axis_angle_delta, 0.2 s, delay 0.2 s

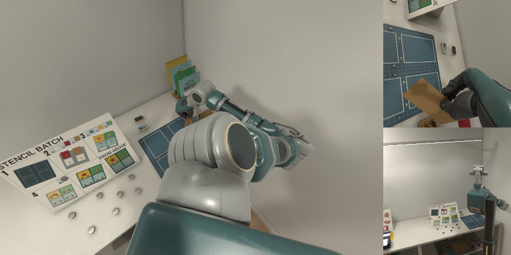R 189 -518 184, -17 -28 -95, 98 1 -18, 0, tips 15 40 124, 23 52 125, 6 51 125, -10 43 56, -22 42 51. Base. Head -77 57. Camera 65 -74 785, 13 -53 -84, -97 -23 0

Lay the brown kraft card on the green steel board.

position: 5.4 -0.3 -3.3; rotation: -0.05 0.70 0.71 25.4; thumb: 0.2 1.1 -0.4; index: -0.1 -0.5 -0.2; middle: -0.1 -0.6 -0.3; ring: 0.0 0.0 0.0; little: 0.1 -0.1 0.1
base: 0.0 0.0 0.0
